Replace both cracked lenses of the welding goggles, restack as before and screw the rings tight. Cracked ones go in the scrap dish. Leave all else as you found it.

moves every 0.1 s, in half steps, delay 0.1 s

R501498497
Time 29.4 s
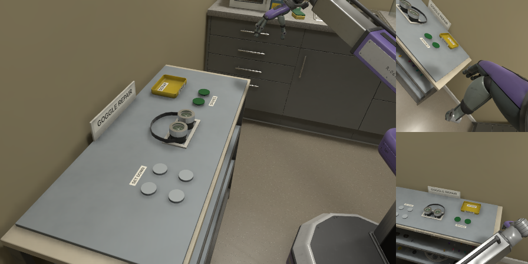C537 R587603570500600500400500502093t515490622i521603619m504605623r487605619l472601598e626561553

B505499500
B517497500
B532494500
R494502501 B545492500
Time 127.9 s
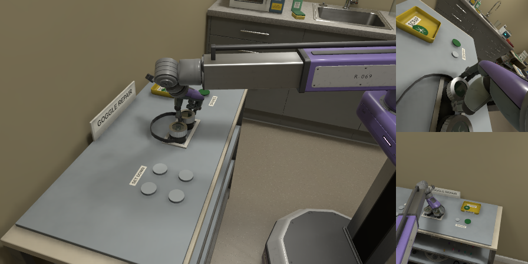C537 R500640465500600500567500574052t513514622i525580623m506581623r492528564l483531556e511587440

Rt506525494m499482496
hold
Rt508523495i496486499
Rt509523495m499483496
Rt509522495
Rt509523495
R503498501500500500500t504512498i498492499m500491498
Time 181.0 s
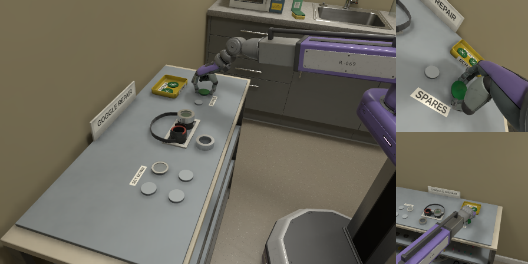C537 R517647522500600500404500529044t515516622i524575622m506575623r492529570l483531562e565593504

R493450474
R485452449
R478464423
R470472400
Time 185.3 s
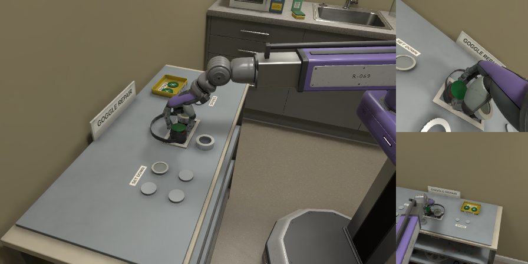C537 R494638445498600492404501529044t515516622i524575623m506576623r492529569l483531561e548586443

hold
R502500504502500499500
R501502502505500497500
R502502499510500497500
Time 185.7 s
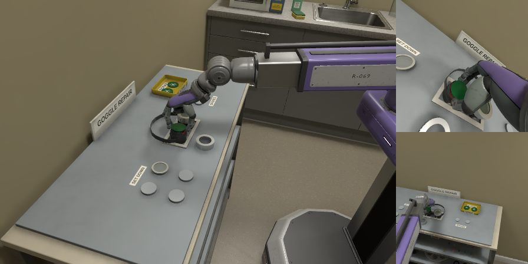C537 R494638445499600492404501529044t515516622i524575623m506576623r492529569l483531561e548586443

R501502497512500496500
R501504497513500495500
R499504498513500495500
R502506499510500497500
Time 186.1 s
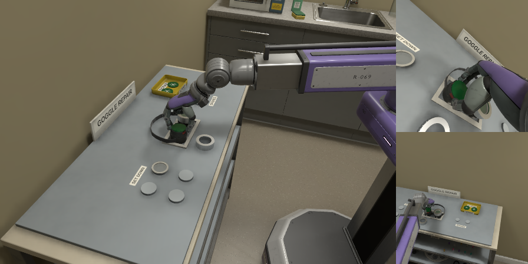C537 R494639445501600499404501529044t515516622i524575623m506576623r492529569l483531561e546586440

R502504499t500504499m500497499
Rt500502500i500499500m500499500r500500499
Rt500499500i500501500m500501500r500500501l500500501
Rr499500500l499500500
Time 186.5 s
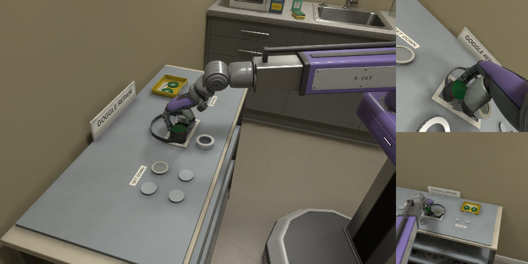C537 R494640445502600503404501529044t515516622i524575623m506576623r492529569l483531561e546587439

Rt500499500i500501500m500501500r500500499l500500499
Rt500499500i500501500m500501500r500500499l501500500
R501500502t500497500i500504500m500503500l501500500
Rt500497500
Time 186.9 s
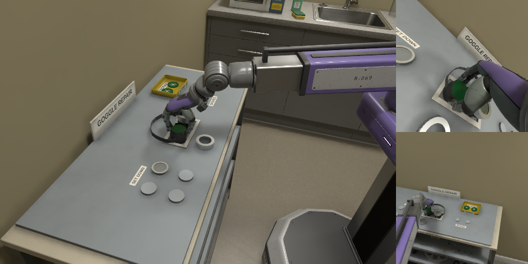C537 R494640445502600503404501529047t515515622i524577623m506578623r492529569l483530561e546587439

Rt500498500m500503500r500500501l500500501
Rt501500500i500502500m500502500r499501503l500500504
Rt500501500m500502500r499500504l500500505
Rr499501503l500502507
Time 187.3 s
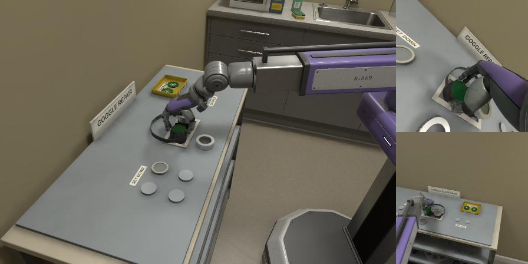C537 R494641445503600503404501529053t515512622i524581623m507581623r492529571l483530563e546587439

Ri500501500r500501503
Rr500501503l500502504
Rr500501503
Rl500501502
R503494501498500501500l500500502
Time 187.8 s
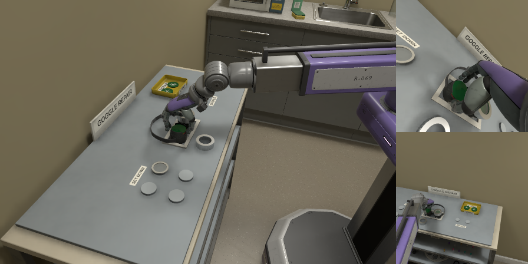C537 R494641445503600503404501529054t515513622i524582623m507582623r492531577l482532569e546587439

R503484501494500505500
R501472497494500505500t500499500i500501500m500501500l500500501
R500460491495500503500
R492460472
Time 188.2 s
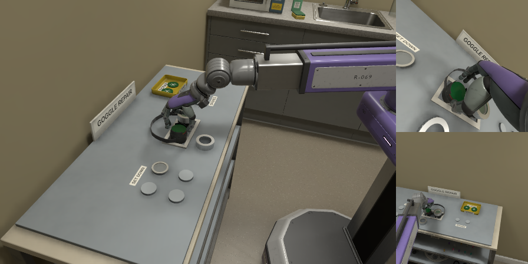C537 R494637445500600501404500529054t515513622i524582623m507582623r492531578l482532570e547585439

R486470451
R477488426
R473502406
R470512396
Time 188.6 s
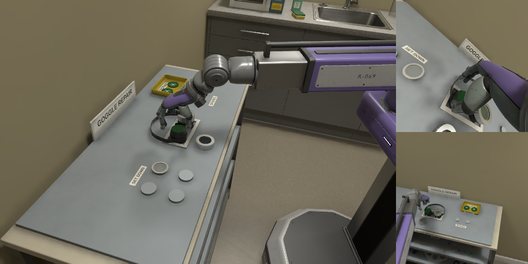C537 R491633434500600500404500529055t515512622i524582623m507583623r492531578l482532570e544581433

R468520392
R472524404
R478522423
R485516445
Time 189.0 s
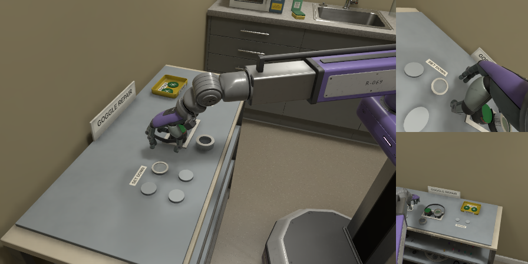C537 R485637415501600500404501529055t515512622i524582623m507583623r492531578l482532570e538584416

R489510463
R494506476
R498504488
R500502496
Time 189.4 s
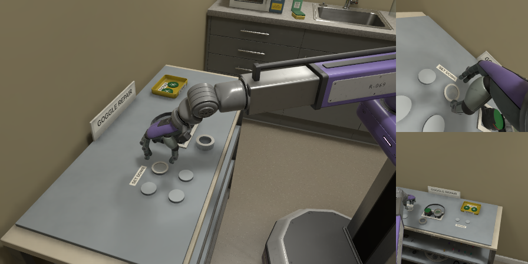C537 R483639408500600500404500529055t515512622i524582623m507583623r492531578l482532570e535586409

hold
hold
hold
R501506502
R501516502
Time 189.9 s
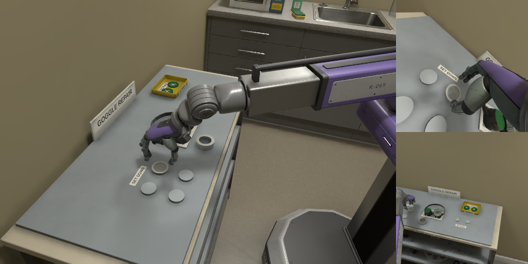C537 R483640407500600500404500529055t515512622i524582623m507583623r492531578l482532570e535587408

R501530502
R501538502
R501534502
R503524501
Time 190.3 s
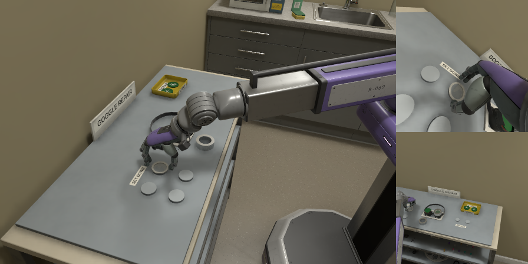C537 R483646407500600500404500529055t515512622i524582623m507583623r492531578l482532570e535591408

hold
R503502501
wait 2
Rt500503500i500495500m500496500
Rt500506500i500494500m500493500
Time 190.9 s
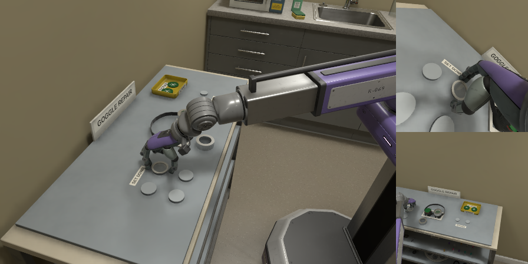C537 R483648407500600500404500529055t515512622i524582623m507583623r492531578l482532570e535594408

Rt500509500i500494500m500490500
Rt500509500i500495500m500495500
Rt500498500i500495500
Rt500500499i499498500r500500499l501500500
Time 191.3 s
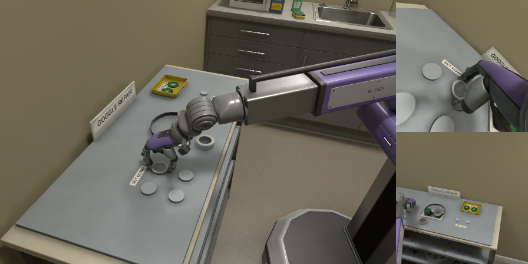C537 R483648407500600500404500529045t515517622i524577623m507578623r492531578l482532570e535594408

Rt501502499i499498500m500496499r500499496l501499497
Rt501506499l502499496
Ri500498500m500496499r500499496
Ri500497500m500496500r500499496l501499496
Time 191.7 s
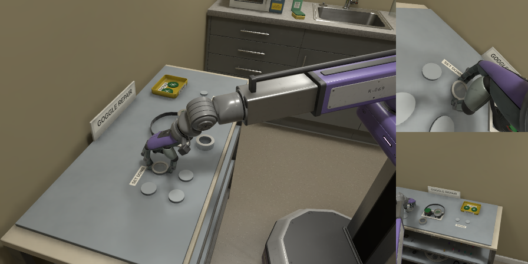C537 R483648407500600500404500529045t515516621i523575623m507577623r492531576l482531568e535594408

Rr500499496
Rt500505500m499495500r500499496l501500497
Rt500506500i500496500r500499496
hold
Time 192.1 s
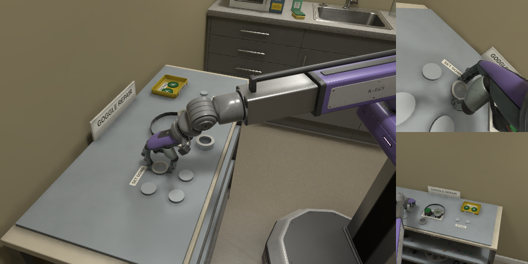C537 R483648407500600500404500529044t515517622i524575623m507577623r492529572l483530563e535594408

hold
R502492504
R503480505
R504462512
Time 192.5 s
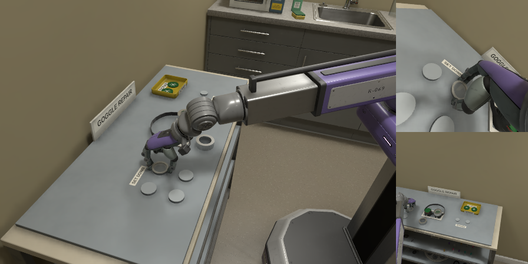C537 R483648407500600500404500529043t515517622i524574623m506576623r492529570l483531562e535594408

R507448521
R514446544
R522450568
R529458591
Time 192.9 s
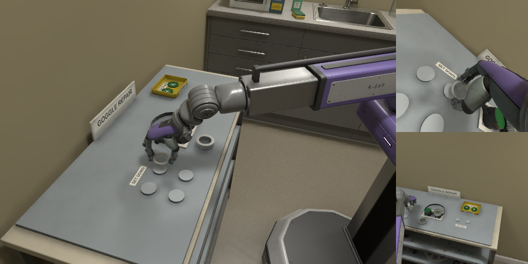C537 R484640411500600500404500529043t515516622i524574623m506576624r492529570l483531562e536587411

R533466602
R534476609
R532484605
R528492587
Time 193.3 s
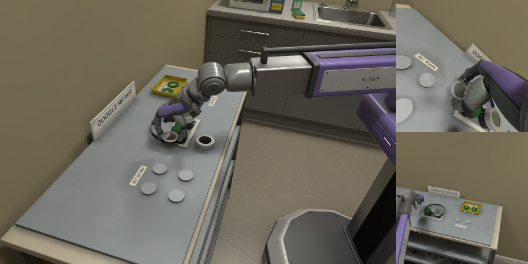C537 R489633429500600499404500529043t515516622i524574623m506576624r492529570l483531562e542582427

R522496568
R516498548
R510500533
R507500521
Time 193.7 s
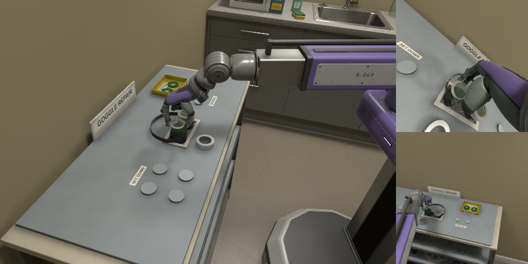C537 R494633442500600499404500529043t515516622i524574623m506576624r492529570l483531562e546581438

R504498512
R503498505t499507499m501496499r500500497l500500499
hold
hold
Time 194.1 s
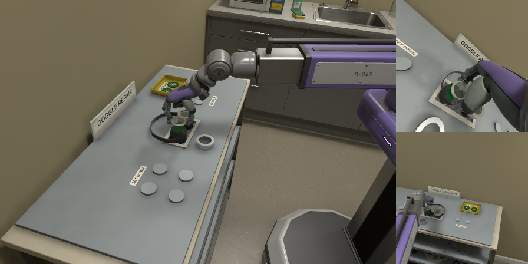C537 R494633445500600500404500529043t515516622i524574623m506576623r492529570l483531562e547581440

hold
hold
hold
R503508501504500500500
R502518499510500497500
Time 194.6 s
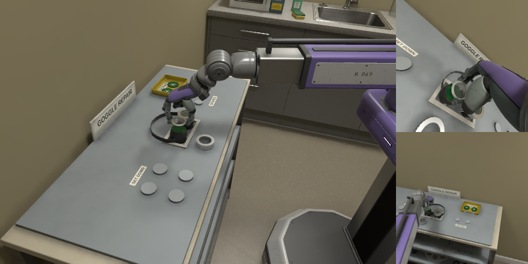C537 R494633445500600500404500529043t514517622i524574623m507576623r492529568l483530561e547581440

R501522497512500496500t501506499
R499518498512500496500
R500514500512500498500
R500512500512500496500
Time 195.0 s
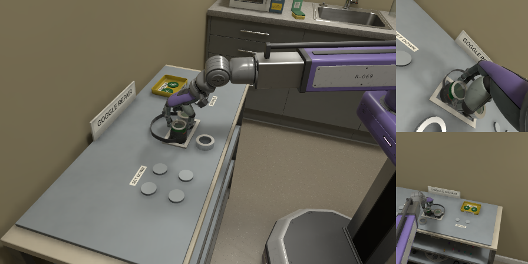C537 R494636445502600506404500529043t514516622i524574623m507576623r492529568l483530561e546584437

R502510499
R502506499
R503504501
hold
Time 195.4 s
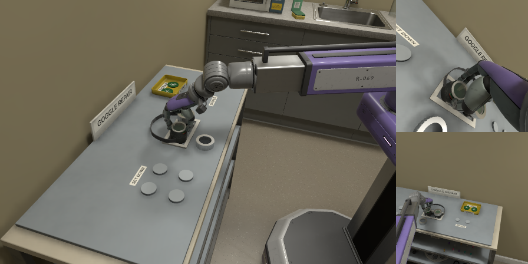C537 R494639445504599511404501529043t514516622i524574623m507576623r492529568l483530561e545586435

R502500499t502507499
hold
R502500499496500502500t501506499l501501501
R501500502491500505500t500505499r500501499l501501502
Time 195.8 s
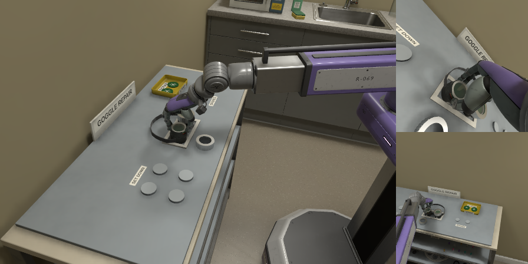C537 R494639445504599511404501529043t515516622i524574623m507576623r492529568l483530561e545586435

R501500502488500504500r499501500
R501500502488500504500l500500502
R501500502488500504500t501507499
R503500501488500504500r500500499
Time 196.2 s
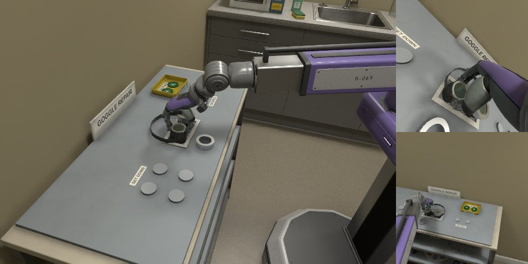C537 R494639445502600505404500529044t515516622i524574623m507576623r492530569l483531561e546586437

R503500501r500500498l501500500
R503502501496500502500t501505499m500497499
Rt500501500i500499500m500499500r500500499l501500500
Rt500499500i500501500m500501500r500500501l500500501
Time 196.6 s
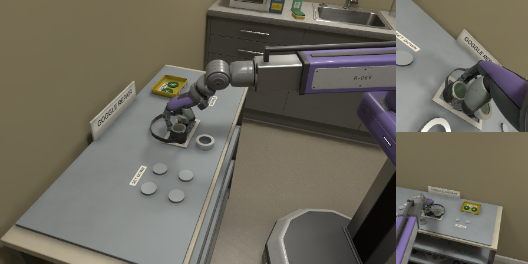C537 R494640445500600500404500529043t515517622i524574623m507576623r492530569l483531561e547587439

hold
R500498500t500499500i500501500m500501500
Rt500498500i500501500m500501500
Rt500496500i500503500m500503500r500500499
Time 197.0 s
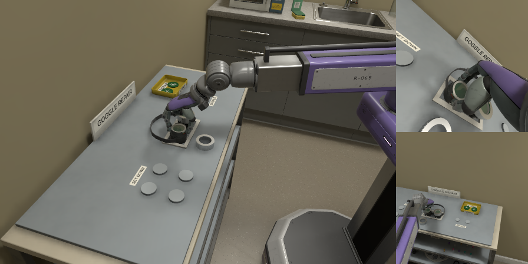C537 R494640444500600500404500529046t514515622i524575623m507578623r492530570l482531562e547587439

Rt500495500i500507500m500505500r500500502l500500502
Rt500497500i500507499r500501503l500501504
Rt501500500l500502504
Rt500502500r500501503l500502504
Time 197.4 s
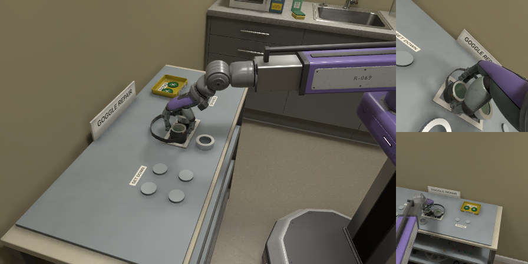C537 R494640444500600500404500529056t515510622i524581623m507582623r492530572l482531564e547587439

Ri499500500r499501503l500501502
Rm499500499r499501503l500500502
Rt500501500
Rr500500502l500500502
hold
R503494501
R503488501l501500502
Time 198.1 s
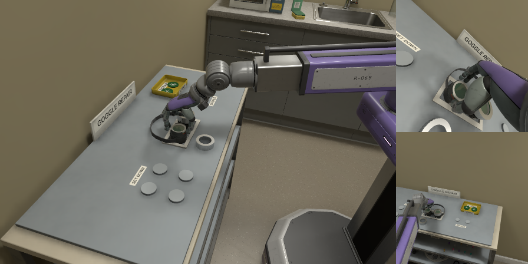C537 R494640444500600500404500529054t515513622i523582623m506582622r491531578l482532569e547587439

R503476501500498500500t500496500i500504500m500503500
R504464500500492500500t500494500i500506500m500506500
R512462498500480500500l500500501
R523472497500464500500
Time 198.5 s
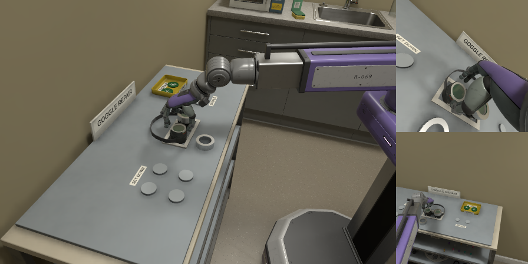C537 R494636444500600500404500527060t515510622i523585623m506585622r491531578l482532570e547584440

R535486493500444500500
R546494489498426501500
R554498487497410499500
R561500486497398499500
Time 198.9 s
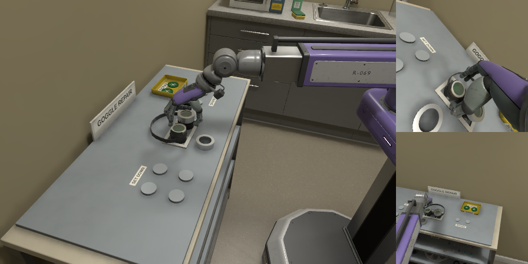C537 R500633443500600501400500495066t515507622i523588623m506588622r491531578l482532570e552581446

R559504487498396501500
R556512486498402501500
R548518488497418499500
R536522490499438498500
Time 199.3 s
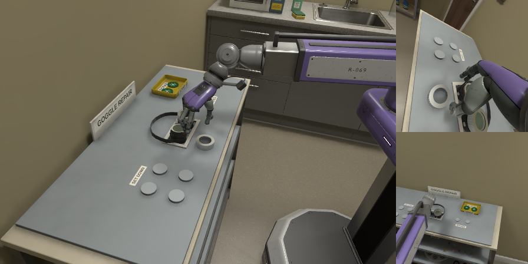C537 R511634440499600500423500436066t515507622i523588623m506588622r491531578l482532570e555582456

R526520493499456498500
R519518497499470498500
R512512498499482498500
R506508499499490498500
